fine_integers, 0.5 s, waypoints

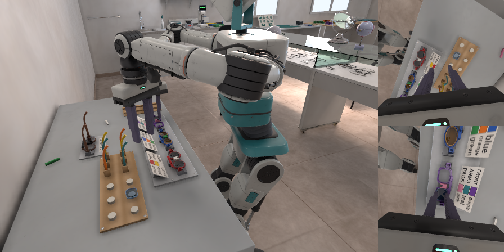R 439 -110 37, 0 0 -100, 96 29 0, 22. L 432 319 186, 0 0 -100, 63 77 0, 46. Base. Camera 318 915 534, -4 -88 -48, -100 6 -3
43854,-11006,3693,-18750,-25174,-21,2240,43152,31912,18634,10579,29540,-38,4558,0,0,0

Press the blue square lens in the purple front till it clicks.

43860,-11031,3699,-18679,-25135,26,2241,43390,31909,18557,10589,29572,-56,4557,8,11,4
